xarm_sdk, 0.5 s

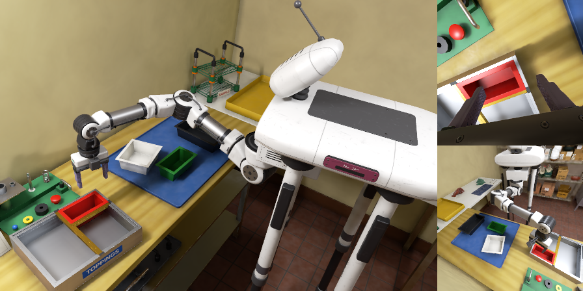R 763 249 155, 1 -1 -100, -46 -89 0, 83. Base. Camera 70 1000 1039, 25 -77 -58, -92 -38 11
arm.set_servo_cartesian([762.7, 248.7, 155.3, 179.9, -0.7, -27.4])
arm.set_gripper_position(640)
base.move(0.0, 0.0, 0.0)

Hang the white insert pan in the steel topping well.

arm.set_servo_cartesian([766.7, 134.4, 158.2, 180.0, -0.5, -48.3])
